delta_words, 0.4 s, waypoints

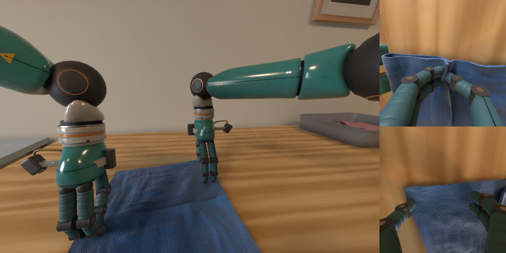R 42 237 354, 2 100 -10, 15 -10 -98, 96, tips 0 -57 145, 12 56 147, -12 56 147. L -166 232 171, 2 98 -19, -14 19 97, 0, tips 0 10 146, 12 -5 146, -12 -5 148. Base. Head -9 17. Camera 261, 0 30 95, 100 0 0

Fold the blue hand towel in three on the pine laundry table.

R right 0 open 1t500500500i500500500m500500500 L left 2 up 8 away 7t500491496i500506497m500509496 B500500500 E500500
